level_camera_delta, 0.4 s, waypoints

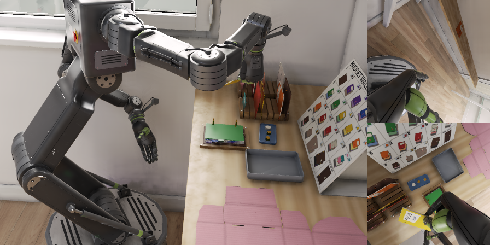R 231 624 1367, -20 64 74, 23 76 -61, 0, tips 15 40 124, 16 53 126, 7 45 62, -10 42 56, -22 42 51. L -112 1008 1490, 2 8 -100, -54 -84 -7, 96, tips 15 12 123, 21 -106 124, 4 -106 125, -13 -107 122, -28 -104 102. Base. Camera 1616, 2 51 86, 100 -3 0

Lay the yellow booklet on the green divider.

R469524437521526509501t502513495i502487495m500500500r499501499l500500500 L500500500 B500500500
